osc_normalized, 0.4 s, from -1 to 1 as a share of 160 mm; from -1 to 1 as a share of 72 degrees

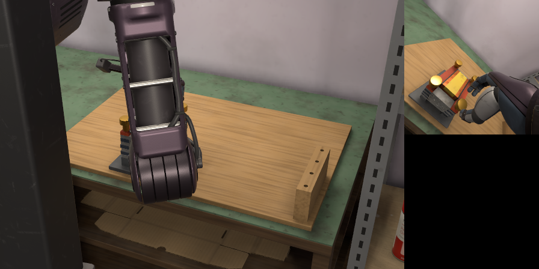R 334 -109 161, 0 0 -100, 99 -13 0, 37, tips 12 15 104, 20 64 105, 5 64 105, -8 33 56, -18 33 50. Base. Camera -607 -414 700, 84 19 -51, 23 -97 1

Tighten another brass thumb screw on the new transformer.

[-0.005, 0.001, 0.079, 0.000, 0.000, 0.000, 0.09, 0.000, 0.000, 0.000, 0.000, 0.000, 0.000, 0.000, 0.000, 0.000, 0.000, 0.000, 0.000, 0.000, 0.000, 0.000, 0.000, 0.000, 0.000]
